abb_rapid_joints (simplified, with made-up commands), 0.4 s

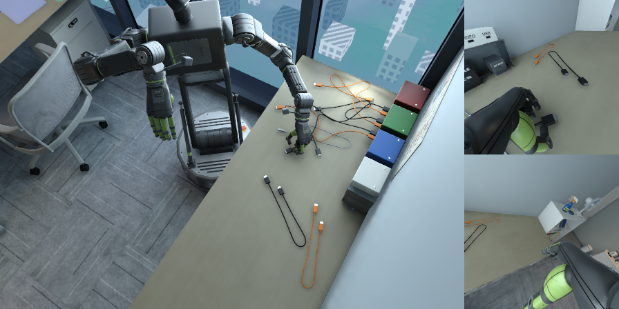R joints 123 19 -77 80 -96 101 -121, 501 -49 525, 0 0 -100, 100 0 0, 96, tips 15 -12 123, 21 106 124, 4 106 125, -13 107 122, -28 104 102. L joints -18 32 21 108 53 -56 20, 402 381 19, 17 -46 -87, -93 -36 1, 19, tips 17 -23 106, 17 -71 108, 7 -44 74, -10 -41 66, -22 -39 59. Torso joints 474. Base. Camera 1150 161 1526, -45 -3 -89, 10 99 -8
T_ROB_R: MoveAbsJ [122.6,19.0,-77.0,79.5,-96.2,100.6,-120.6], v10, fine, tool0;
T_ROB_R: g_MoveTo 96.0;
T_ROB_R: Set_thumb [14.9,-12.0,123.1];
T_ROB_R: Set_index [21.1,105.7,124.2];
T_ROB_R: Set_middle [4.0,106.3,125.3];
T_ROB_R: Set_ring [-12.5,106.7,121.6];
T_ROB_R: Set_little [-28.2,104.4,102.2];
T_ROB_L: MoveAbsJ [-17.7,31.8,21.5,108.1,52.6,-56.1,19.9], v10, fine, tool0;
T_ROB_L: g_MoveTo 19.4;
T_ROB_L: Set_thumb [16.8,-23.1,106.4];
T_ROB_L: Set_index [16.9,-71.1,107.5];
T_ROB_L: Set_middle [6.7,-43.9,73.8];
T_ROB_L: Set_ring [-9.7,-40.5,65.7];
T_ROB_L: Set_little [-21.7,-38.6,59.2];
Set_torso [474.4];
Set_base [0.0,0.0,0.0];

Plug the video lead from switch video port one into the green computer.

T_ROB_L: MoveAbsJ [-17.0,30.9,19.3,106.6,51.6,-55.2,19.4], v50, fine, tool0;
T_ROB_L: g_MoveTo 19.7;
T_ROB_L: Set_thumb [16.3,-22.3,106.2];
T_ROB_L: Set_index [16.8,-71.8,107.1];
T_ROB_L: Set_middle [6.7,-43.6,73.1];
T_ROB_L: Set_ring [-9.7,-40.2,65.3];
T_ROB_L: Set_little [-21.5,-38.6,59.3];
Set_base [0.1,0.1,0.0];
